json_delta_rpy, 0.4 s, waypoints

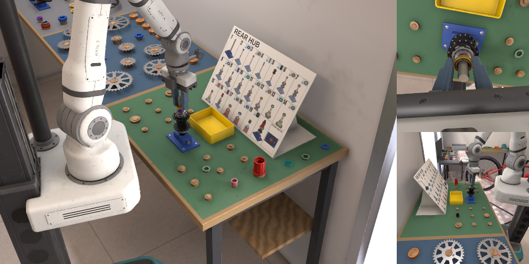R 357 184 155, 0 0 -100, 53 -85 0, 28. Camera 106 -1068 1023, 19 77 -61, 97 -26 -3

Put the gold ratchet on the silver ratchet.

{"arm": {"position": {"x": -0.1, "y": -0.1, "z": -10.5}, "grip": 0.18}}
